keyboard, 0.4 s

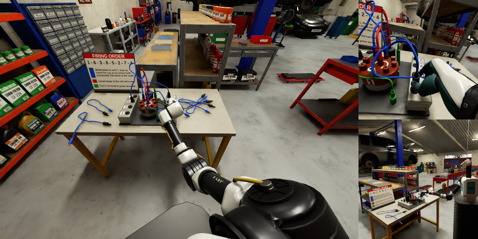R -77 526 662, -41 83 38, 27 -29 92, 4, tips 22 37 122, 15 66 125, 7 45 63, -10 43 56, -22 42 51. Base. Head -30 42. Camera 652, 1 69 72, 100 -1 0

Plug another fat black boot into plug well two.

> r3 k10 q2 j6 x4 thumb -3 -1 2 index 1 0 -1
